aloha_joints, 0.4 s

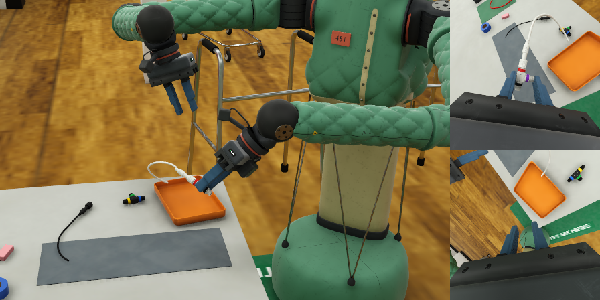R joints 87 47 -74 93 104 -89 36, 834 -213 238, -3 36 -93, 19 -91 -36, 28. L joints 79 22 -73 72 87 -55 -51, 1009 -65 151, 34 -62 -71, -91 -3 -40, 35. Torso joints 576. Camera 2025 481 785, -81 -40 -43, -45 89 1
[1.375, 0.375, -1.281, 1.265, 1.522, -0.958, -0.890, 0.32, 1.521, 0.815, -1.300, 1.615, 1.823, -1.555, 0.624, 0.26, 0.576]

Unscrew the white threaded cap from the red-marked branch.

[1.173, 0.504, -1.076, 1.465, 1.712, -0.722, -1.468, 0.00, 1.501, 0.626, -1.225, 1.302, 1.919, -1.532, 0.392, 0.26, 0.576]
